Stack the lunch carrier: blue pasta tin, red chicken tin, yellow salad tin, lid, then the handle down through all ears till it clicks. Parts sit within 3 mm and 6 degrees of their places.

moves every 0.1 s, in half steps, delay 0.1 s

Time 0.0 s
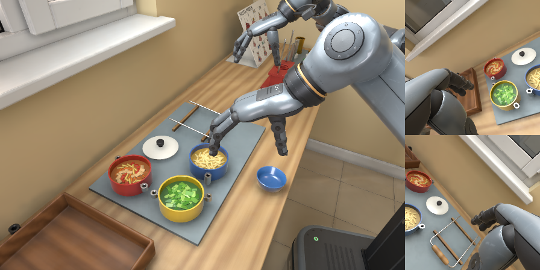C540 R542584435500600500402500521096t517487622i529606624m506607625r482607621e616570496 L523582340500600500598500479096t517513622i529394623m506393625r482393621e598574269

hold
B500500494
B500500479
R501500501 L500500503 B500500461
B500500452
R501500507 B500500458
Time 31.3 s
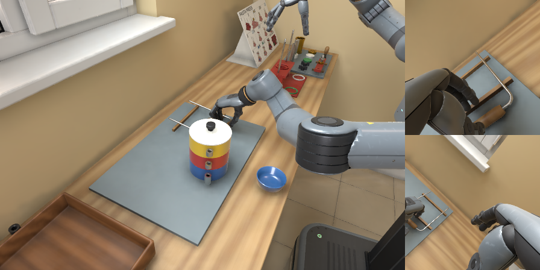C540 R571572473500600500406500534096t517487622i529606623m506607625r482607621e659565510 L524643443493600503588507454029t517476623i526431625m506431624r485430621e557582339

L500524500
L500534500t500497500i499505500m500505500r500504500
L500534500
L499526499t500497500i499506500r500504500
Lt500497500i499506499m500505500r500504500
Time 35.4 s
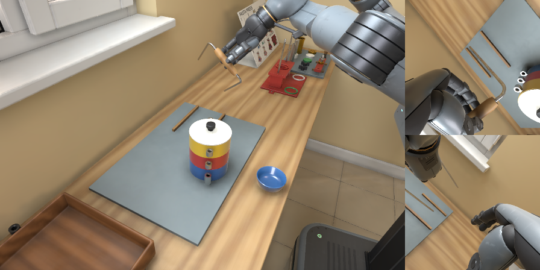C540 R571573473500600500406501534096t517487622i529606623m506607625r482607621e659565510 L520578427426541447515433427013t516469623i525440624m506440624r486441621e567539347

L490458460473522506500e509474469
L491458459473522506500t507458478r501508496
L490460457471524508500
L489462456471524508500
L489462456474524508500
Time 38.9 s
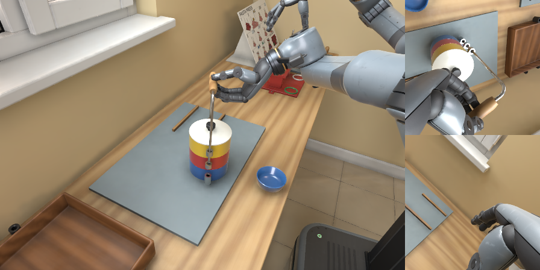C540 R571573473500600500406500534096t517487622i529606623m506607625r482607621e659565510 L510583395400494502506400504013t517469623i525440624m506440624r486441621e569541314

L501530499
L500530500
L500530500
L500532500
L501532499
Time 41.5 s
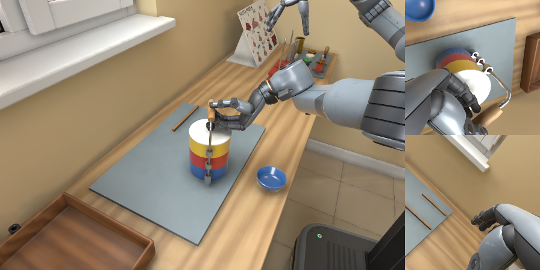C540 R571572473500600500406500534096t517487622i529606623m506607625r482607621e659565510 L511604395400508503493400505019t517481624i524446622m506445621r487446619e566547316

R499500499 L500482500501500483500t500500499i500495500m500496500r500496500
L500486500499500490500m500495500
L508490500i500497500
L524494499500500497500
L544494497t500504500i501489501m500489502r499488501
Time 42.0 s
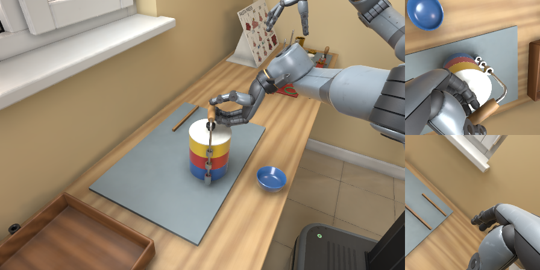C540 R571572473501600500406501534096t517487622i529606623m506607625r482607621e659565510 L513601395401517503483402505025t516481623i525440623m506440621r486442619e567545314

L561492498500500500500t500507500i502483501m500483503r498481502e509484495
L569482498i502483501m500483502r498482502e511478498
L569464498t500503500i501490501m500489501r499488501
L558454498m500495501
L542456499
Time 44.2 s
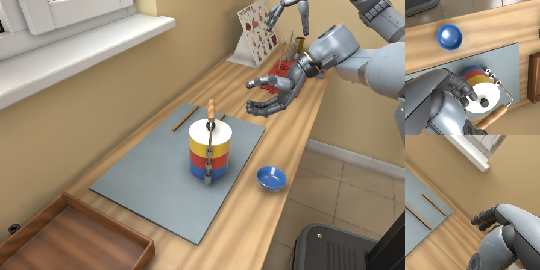C540 R571573473500600500406500534096t517487622i529606623m506607625r482607621e659565510 L533590394401517503483402505051t516487623i527421625m506420625r484420621e572538312

hold
hold
L501500499
hold
L500500500
done
